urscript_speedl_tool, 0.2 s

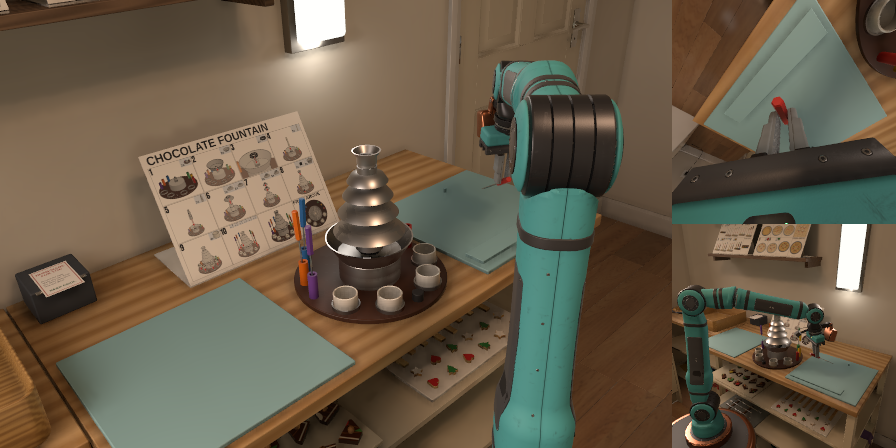R 344 569 1250, -2 99 12, -99 0 -14, 12. Camera 729, -3 47 88, 100 5 0

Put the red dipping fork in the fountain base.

speedl(in_tool([0.003, 0.077, -0.053, 0.01, 0.50, 0.51]), a=5)
rq_move(240)
